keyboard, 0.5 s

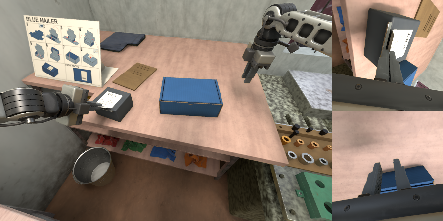R 322 328 463, 0 100 0, -8 0 -100, 22. L -251 365 344, 27 71 65, 27 -71 66, 0. Base. Head 0 49. Camera 466, 0 75 66, 100 0 0

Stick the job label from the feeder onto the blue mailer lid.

L> d4 r30 w10
